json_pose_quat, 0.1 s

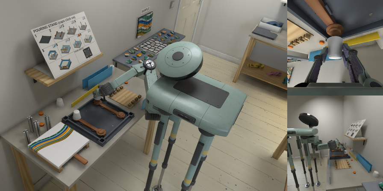R 689 -1 929, 61 -35 -71, 50 87 0, 43. Base. Camera -247 1093 2085, 36 -70 -62, -84 -53 11
{"arm": {"position": [0.689, -0.001, 0.929], "rotation": [0.370, 0.240, 0.892, -0.098], "gripper": 0.043}, "base": [0.000, 0.000, 0.000]}

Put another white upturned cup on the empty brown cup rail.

{"arm": {"position": [0.686, -0.001, 0.921], "rotation": [0.369, 0.240, 0.893, -0.099], "gripper": 0.040}}
